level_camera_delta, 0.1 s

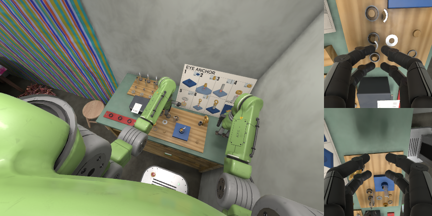R 326 666 257, -1 100 0, -37 -1 -93, 27, tips 18 -22 147, 18 22 147, -18 22 147, -18 -21 147. L 24 746 420, 0 100 -1, -37 -1 -93, 9, tips 18 13 147, 18 -13 147, -18 -13 147, -18 13 147. Base. Camera 848, 0 86 51, 100 0 0

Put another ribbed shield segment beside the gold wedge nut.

R500500500500500500501t500500500i500500500m500500500r500500500 L500514501501500500500t500500500i500500500m500500500r500500500 B500500500
